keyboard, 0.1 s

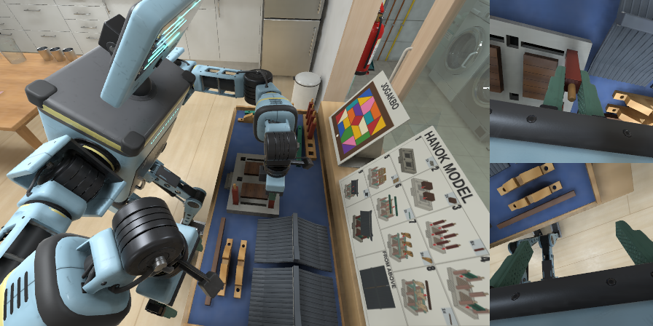R -122 476 112, 0 100 0, -28 0 -96, 110. L 81 591 376, 0 100 0, -12 0 -99, 17. Base. Camera 1506, -1 76 65, 100 1 0

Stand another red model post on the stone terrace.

L> f3 x17
